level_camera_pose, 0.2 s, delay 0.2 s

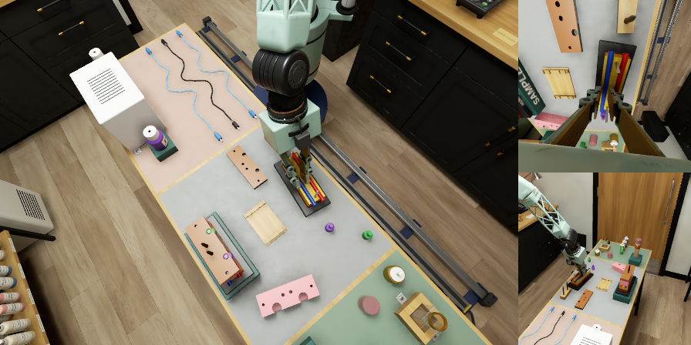R 77 726 275, 17 93 -32, 88 0 48, 18. Base. Camera 815, -5 93 38, 100 6 0
R519681319517593468588500548018 B500500500

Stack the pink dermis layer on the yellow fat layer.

R519679318517593468588500547026
